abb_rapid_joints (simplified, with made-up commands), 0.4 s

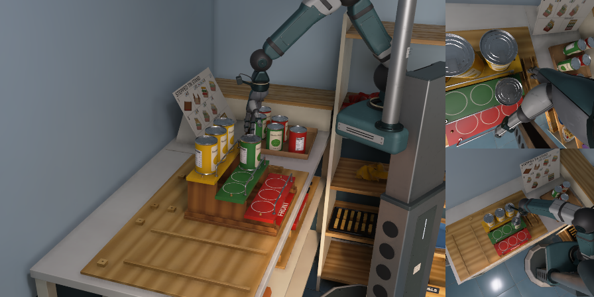R joints -52 26 110 44 80, 319 388 265, -53 29 -80, 71 -37 -60, 96, tips 21 -14 123, 27 141 99, 4 146 110. Torso joints 805. Base. Camera -896 1641 969, 68 -61 -41, -67 -75 1
MoveAbsJ [-51.8,25.7,110.2,43.6,79.7], v10, fine, tool0;
g_MoveTo 96.0;
Set_thumb [20.7,-14.2,122.5];
Set_index [26.6,141.0,99.3];
Set_middle [3.8,145.7,109.7];
Set_torso [804.8];
Set_base [0.0,0.0,0.0];

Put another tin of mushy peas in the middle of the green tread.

MoveAbsJ [-43.8,24.7,113.2,41.7,54.3], v200, fine, tool0;
Set_thumb [20.5,-12.8,122.7];
Set_index [26.7,141.0,99.3];
Set_middle [3.9,145.2,110.0];
